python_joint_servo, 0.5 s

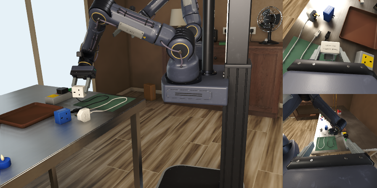R joints 9 13 4 119 61 55 53, 419 -70 294, 22 90 -37, 97 -22 4, 110. L joints 6 60 24 84 102 -88 147, 524 255 72, -6 65 -76, 100 9 -1, 54. Torso joints 524. Camera -140 1312 409, 31 -91 -29, -95 -31 -5
right.servo_j([0.165, 0.229, 0.078, 2.076, 1.071, 0.968, 0.917])
right.gripper.move(0.110)
left.servo_j([0.112, 1.052, 0.419, 1.461, 1.789, -1.539, 2.574])
left.gripper.move(0.054)
torso.move(0.524)

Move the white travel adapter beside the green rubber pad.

right.servo_j([0.166, 0.229, 0.078, 2.077, 1.071, 0.969, 0.916])
left.servo_j([0.106, 1.117, 0.399, 1.441, 1.768, -1.508, 2.613])
left.gripper.move(0.045)
